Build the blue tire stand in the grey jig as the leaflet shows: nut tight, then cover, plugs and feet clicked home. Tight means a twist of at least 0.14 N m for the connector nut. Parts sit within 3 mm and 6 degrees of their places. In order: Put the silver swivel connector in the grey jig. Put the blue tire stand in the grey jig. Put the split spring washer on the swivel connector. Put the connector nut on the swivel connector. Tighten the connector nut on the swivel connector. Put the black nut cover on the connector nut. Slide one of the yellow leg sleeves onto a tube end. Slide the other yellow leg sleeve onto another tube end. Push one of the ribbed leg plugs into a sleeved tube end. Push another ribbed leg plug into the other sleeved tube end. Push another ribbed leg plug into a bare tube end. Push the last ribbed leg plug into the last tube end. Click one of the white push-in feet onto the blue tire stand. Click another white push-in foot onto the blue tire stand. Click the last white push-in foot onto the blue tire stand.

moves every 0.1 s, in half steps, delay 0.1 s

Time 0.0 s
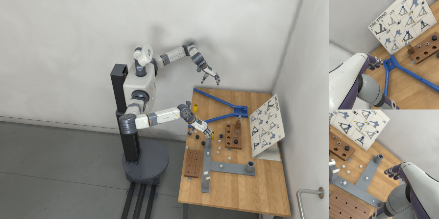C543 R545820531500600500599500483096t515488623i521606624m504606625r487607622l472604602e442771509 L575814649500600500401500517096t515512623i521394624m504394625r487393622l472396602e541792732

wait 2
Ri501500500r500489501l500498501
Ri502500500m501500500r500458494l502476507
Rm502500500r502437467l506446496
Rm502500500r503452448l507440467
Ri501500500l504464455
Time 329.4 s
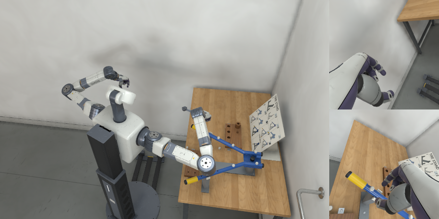C543 R549831567501600502549498587017t515524625i515569625m506543574r490540566l479539559e548806466 L414830660500600500432500427024t515481624i515426625m506457574r490460566l479461560e321812631

R477492521
hold
hold
R499500498500500500500
hold
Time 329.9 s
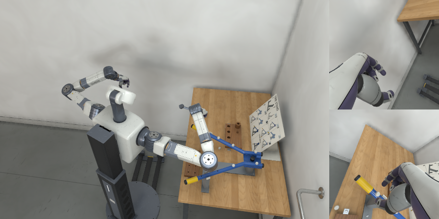C543 R546830570500600500544500590017t515524625i515569625m506543574r490540566l479539559e550807470 L414830660500600500432500427024t515481624i515426625m506457574r490460566l479461560e321812631

B501500496
B502501490
R502502499 B504502483
B506503476
B508504469
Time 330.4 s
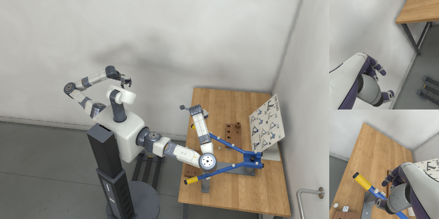C543 R548830565500600500548500588017t515524625i515569625m506543574r490540566l479539559e548807465 L421830662500600500428500430024t515481624i515426625m506457574r490460566l479461560e326812637

B509505462
B511506456
B513507450
B514509444
B515511439
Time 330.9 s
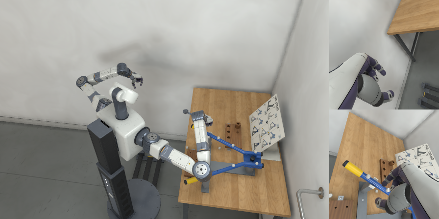C543 R554830550500600500562500578017t515524625i515569625m506543574r490540566l479539559e537807451 L445830667499600500418499443024t515481624i515426625m506457574r490460566l479461560e348812658

B517513433
B517515430
B518517426
B518518423
B518521420
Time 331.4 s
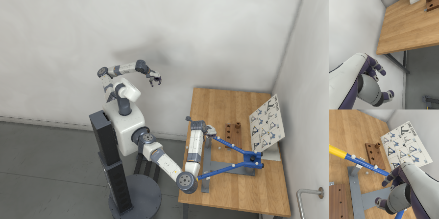C543 R556830526500600500581500559017t515524625i515569625m506543574r490540566l479539559e513807435 L481830667499600500406499467024t515481624i515426625m506457574r490460566l479461560e385812684

B518523416
B517525415
B515526415
B513527415
B512528413
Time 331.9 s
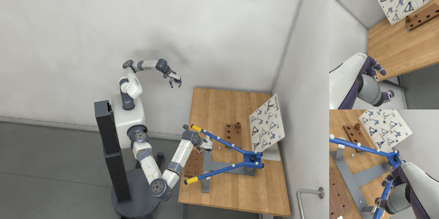C543 R546830501500600500595500531017t515524625i515569625m506543574r490540566l479539559e477807427 L519830658499600500400499498024t515481624i515426625m506457574r490460566l479461560e433812704

B510528416
B508528417
B506528418
B504527421
B502525425
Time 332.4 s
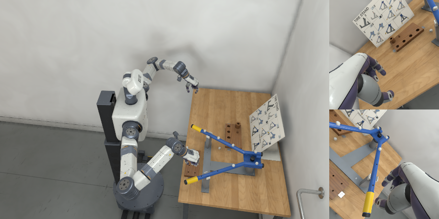C543 R524830482500600500600500501017t515524625i515569625m506543574r490540566l479539559e437807433 L547830640499600500404499528024t515481624i515426625m506457574r490460566l479461560e479812710

B500524428
B499521433
B499520436
B498517441
B497515447
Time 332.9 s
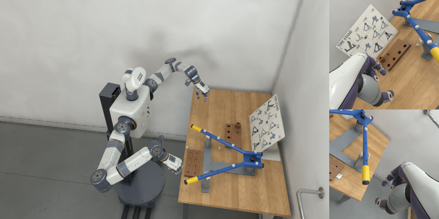C543 R500830472500600500597500476017t515524625i515569625m506543574r490540566l479539559e403807446 L561830620499600500414499551024t515481624i515426625m506457574r490460566l479461560e512812704

B497513454
B497511460
B498509467
B498507473
B498505481
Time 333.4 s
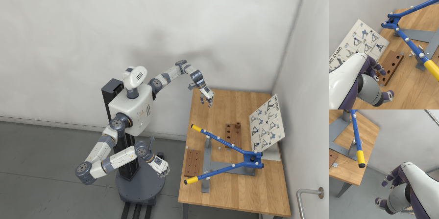C543 R484830468500600500593500463017t515524625i515569625m506543574r490540566l479539559e384807457 L565830606500600500422499563024t515481624i515426625m506457574r490460566l479461560e528812697

B499503488
B499501495
hold
hold
hold
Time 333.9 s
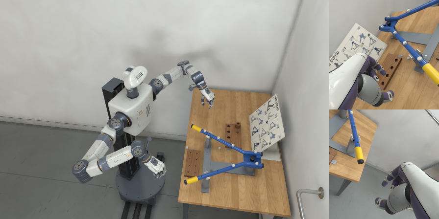C543 R481830468500600500592500461017t515524625i515569625m506543574r490540566l479539559e381807458 L565830604500600500424500564024t515481624i515426625m506457574r490460566l479461560e531812696

hold
hold
L508522485499502502500t501496500i500504500
L520546467497504503500t501490498i501509498m500500499l500499499
L534572449493508506500t500497500i499503500m500499500l500499500
L541586439492510508500t501487497i501511497m500500499r500500499l500500499
